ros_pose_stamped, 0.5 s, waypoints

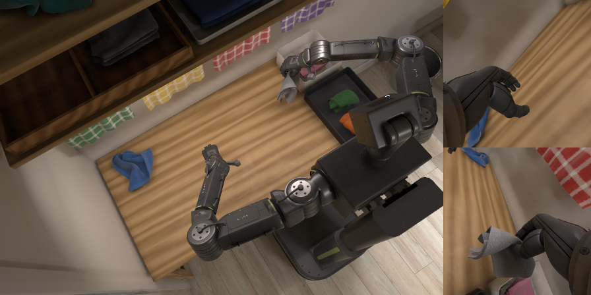R 540 -91 1036, 0 0 -100, 76 65 0, 6, tips 9 33 103, 14 51 105, 3 51 105, -11 48 104, -24 46 92. L 440 330 938, 7 -2 -100, -98 21 -7, 41, tips 12 -13 104, 18 -67 105, 3 -67 105, -11 -68 103, -24 -69 92. Base. Camera -59 452 2288, 36 -11 -93, -52 -85 -10
right_pose: {position: {x: 0.5402, y: -0.0910, z: 1.0363}, orientation: {x: -0.420, y: -0.907, z: -0.002, w: 0.000}}
right_gripper: {position: 0.0056}
right_thumb: {thumb_x: 0.0092, thumb_y: 0.0331, thumb_z: 0.1026}
right_index: {index_x: 0.0136, index_y: 0.0513, index_z: 0.1049}
right_middle: {middle_x: 0.0027, middle_y: 0.0513, middle_z: 0.1055}
right_ring: {ring_x: -0.0111, ring_y: 0.0481, ring_z: 0.1037}
right_little: {little_x: -0.0235, little_y: 0.0464, little_z: 0.0920}
left_pose: {position: {x: 0.4404, y: 0.3299, z: 0.9375}, orientation: {x: -0.630, y: 0.776, z: -0.028, w: 0.021}}
left_gripper: {position: 0.0414}
left_thumb: {thumb_x: 0.0125, thumb_y: -0.0126, thumb_z: 0.1042}
left_index: {index_x: 0.0178, index_y: -0.0667, index_z: 0.1050}
left_middle: {middle_x: 0.0035, middle_y: -0.0666, middle_z: 0.1052}
left_ring: {ring_x: -0.0107, ring_y: -0.0675, ring_z: 0.1026}
left_little: {little_x: -0.0236, little_y: -0.0685, little_z: 0.0921}
base: {forward: 0.0000, left: 0.0000, turn_left: 0.000}

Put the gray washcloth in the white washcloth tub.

right_pose: {position: {x: 0.5566, y: -0.1556, z: 1.0425}, orientation: {x: -0.550, y: -0.835, z: 0.000, w: 0.002}}
right_gripper: {position: 0.0000}
right_thumb: {thumb_x: 0.0167, thumb_y: 0.0612, thumb_z: 0.0876}
right_index: {index_x: 0.0166, index_y: 0.0313, index_z: 0.0974}
right_middle: {middle_x: 0.0039, middle_y: 0.0391, middle_z: 0.1005}
right_ring: {ring_x: -0.0101, ring_y: 0.0431, ring_z: 0.1017}
right_little: {little_x: -0.0235, little_y: 0.0454, little_z: 0.0920}
left_pose: {position: {x: 0.4405, y: 0.3299, z: 0.9376}, orientation: {x: -0.630, y: 0.776, z: -0.028, w: 0.022}}
left_gripper: {position: 0.0415}
left_thumb: {thumb_x: 0.0126, thumb_y: -0.0123, thumb_z: 0.1042}
left_index: {index_x: 0.0177, index_y: -0.0670, index_z: 0.1050}
left_middle: {middle_x: 0.0034, middle_y: -0.0667, middle_z: 0.1052}
left_ring: {ring_x: -0.0107, ring_y: -0.0673, ring_z: 0.1026}
